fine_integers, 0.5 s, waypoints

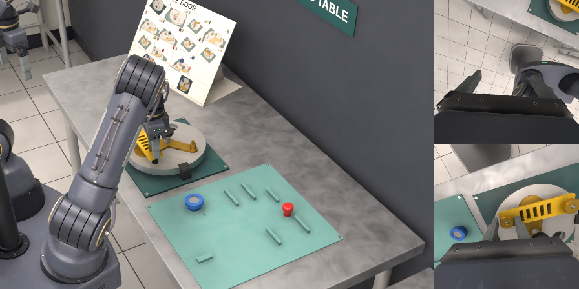R 433 4 86, 0 0 -100, 44 90 0, 36. L 218 312 309, 0 0 -100, 0 -100 0, 110. Base. Camera -436 -1137 1172, 56 57 -60, 72 -70 1
43337,399,8558,7010,30598,-46,3556,21848,31229,30885,31410,-1,-29,11000,0,0,0

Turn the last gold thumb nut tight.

43365,378,8578,-8462,30242,-58,1756,21820,31268,30879,31419,-11,-21,11000,42,-63,6
